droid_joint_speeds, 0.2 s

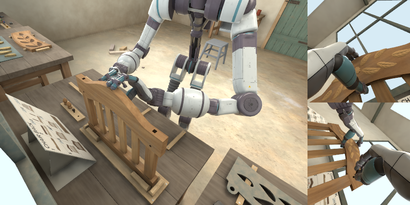R joints 1 28 -3 122 11 13 -33, 612 -248 995, 99 -11 -7, 13 69 71, 4, tips 21 45 153, 34 73 154, 9 67 154. L joints 53 27 -67 105 -89 -59 109, 724 -58 1077, 98 -20 -1, 0 2 -100, 94, tips 22 3 154, 34 -112 155, 8 -112 155. Torso joints 509. Base. Camera 1083 277 1465, -69 -33 -65, -49 87 7

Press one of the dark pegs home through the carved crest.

[0.08, 0.00, -0.02, -0.05, 0.00, -0.01, 0.01, 1.00, 0.002, -0.011, 0.004, 0.001, 0.007, 0.003, 0.003, 0.008, 0.002, 0.00, 0.01, 0.00, 0.02, 0.00, 0.00, 0.00, 0.33, 0.000, 0.000, 0.000, 0.000, 0.000, 0.000, 0.000, 0.000, 0.000, 0.000, 0.000, 0.000, 0.00]
